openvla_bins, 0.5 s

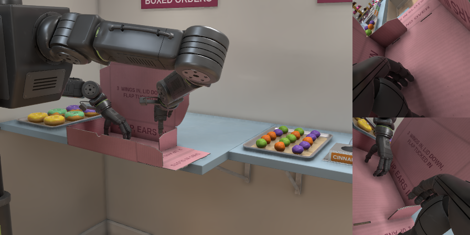R -54 22 1239, -10 86 51, -14 -52 84, 60, tips 12 3 105, 18 75 106, 3 76 105, -10 76 102, -23 77 91. L -221 81 1453, 1 97 22, -94 -6 33, 61, tips 13 -2 105, 18 -76 105, 3 -76 105, -10 -76 102, -23 -77 91. Base. Camera 1262, 0 -98 -22

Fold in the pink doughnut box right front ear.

105 149 101 94 106 136 189 128 128 128 128 128 128 128 128 128 128 128 128 128 128 128 128 128 128 128 128 128 147 128 127 128 128 128 128 129 129 128 128 128 128 128 128 128 128 128 128
